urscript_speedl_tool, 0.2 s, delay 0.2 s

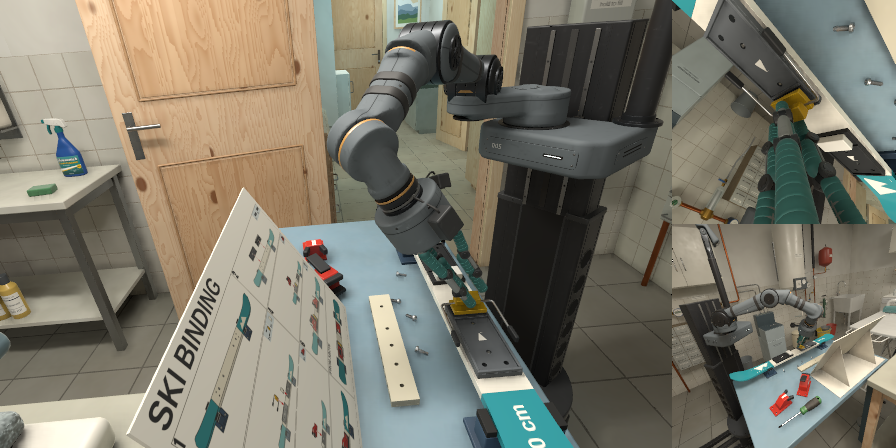R 189 376 489, 55 83 2, -83 55 -4, 21. Base. Camera 471, -3 45 89, 100 7 0

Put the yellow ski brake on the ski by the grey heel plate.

speedl(in_tool([-0.004, 0.011, 0.011, -0.06, -0.01, 0.01]), a=5)
rq_move(232)
set_base([0.000, 0.000, 0.00])
